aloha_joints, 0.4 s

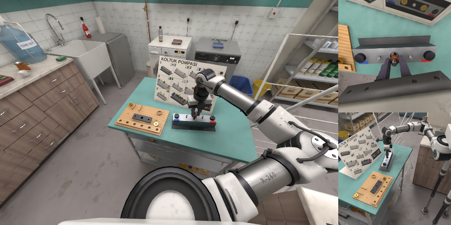R joints 75 95 -85 114 -83 92 31, 665 -138 975, 0 0 -100, 14 -99 0, 24. Torso joints 666. Camera 248 2 1455, 66 1 -75, 2 -100 0
[1.315, 1.659, -1.490, 1.992, -1.453, 1.611, 0.545, 0.22, 0.666]

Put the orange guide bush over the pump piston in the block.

[1.317, 1.636, -1.527, 2.000, -1.489, 1.584, 0.548, 0.00, 0.666]
